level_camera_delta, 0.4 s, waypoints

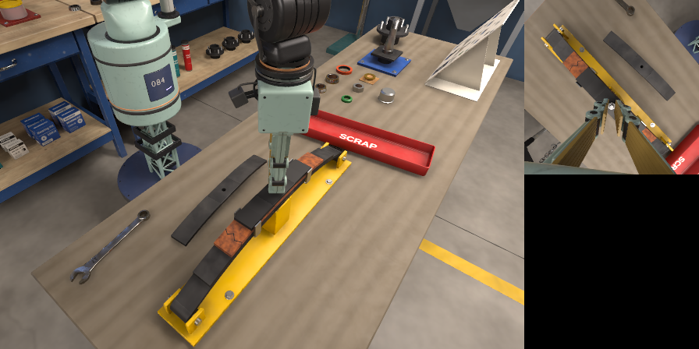R 38 488 476, 0 100 0, -2 0 100, 16. Camera 645, 1 71 71, 100 -2 0

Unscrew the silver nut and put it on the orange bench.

R500500500500426500484
